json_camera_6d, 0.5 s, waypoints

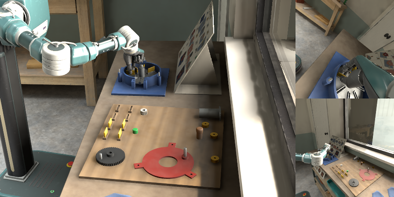R -73 -120 2034, 2 87 50, 17 -50 85, 1, tips 15 38 125, 24 54 126, 7 55 125, -10 43 56, -22 42 51. Base. Camera 906, -3 -88 -47
{"arm": {"position": [-0.073, -0.120, 2.034], "rotation": [-0.986, -0.067, 0.152, 0.165, -0.497, 0.852], "gripper": 0.001, "thumb": [0.015, 0.038, 0.125], "index": [0.024, 0.054, 0.126], "middle": [0.007, 0.055, 0.125], "ring": [-0.010, 0.043, 0.056], "little": [-0.022, 0.042, 0.051]}, "base": [0.000, 0.000, 0.000]}

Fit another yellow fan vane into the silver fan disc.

{"arm": {"position": [-0.073, -0.120, 2.035], "rotation": [-0.986, -0.068, 0.152, 0.165, -0.496, 0.852], "gripper": 0.014, "thumb": [0.015, 0.031, 0.125], "index": [0.024, 0.063, 0.126], "middle": [0.007, 0.062, 0.125], "ring": [-0.010, 0.041, 0.060], "little": [-0.021, 0.040, 0.053]}, "base": [0.000, 0.000, 0.000]}
